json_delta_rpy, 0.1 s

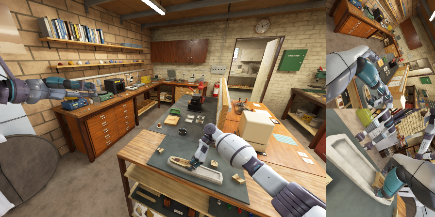R 718 -106 60, 15 45 -88, -95 31 -1, 33, tips 22 21 153, 21 94 154, 9 56 79. L 532 336 592, 56 -82 -14, -75 -57 35, 119, tips 21 14 152, 30 -130 154, 6 -130 154. Camera 127 11 700, 91 11 -39, 12 -99 0

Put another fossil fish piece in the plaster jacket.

{"right": {"position": {"x": 0.2, "y": 0.8, "z": -2.3}, "grip": 0.15}}
